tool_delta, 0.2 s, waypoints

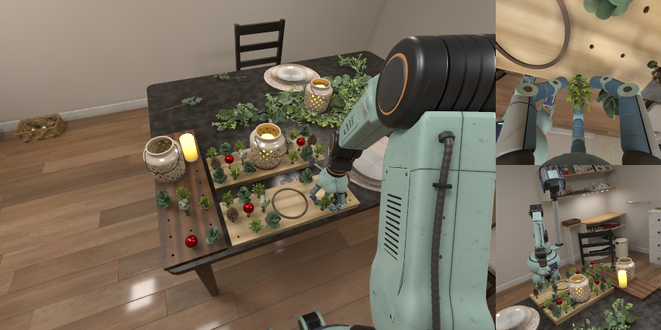R 267 660 425, 2 100 -7, 100 -2 7, 42, tips 0 -28 146, 25 15 146, -26 15 146. Base. Head -18 48. Camera 736, 0 74 67, 100 0 0

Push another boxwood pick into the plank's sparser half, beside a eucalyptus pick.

R500500494500500500505t500496500i503502500m497502500
